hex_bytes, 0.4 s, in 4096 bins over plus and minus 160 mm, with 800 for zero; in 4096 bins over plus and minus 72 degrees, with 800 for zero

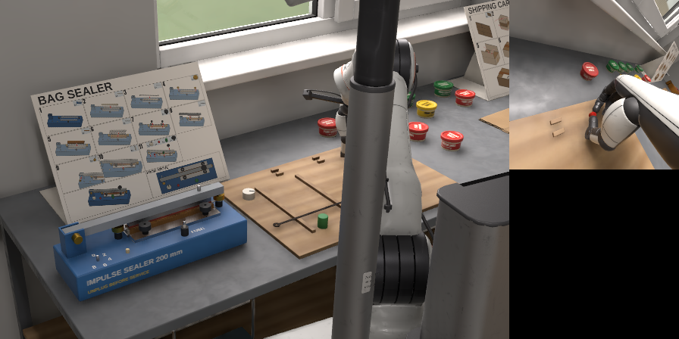R 252 876 1758, 0 100 0, 25 0 97, 0, tips 25 51 154, 26 82 156, 9 62 102, -14 57 91, -30 56 81. Base. Camera 887, 0 47 88, 100 -1 0

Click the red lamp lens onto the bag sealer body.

7FF7FC6DF800800800FFF8058137FA8047EB7F88028057C080280C7C380180F7CF800800800
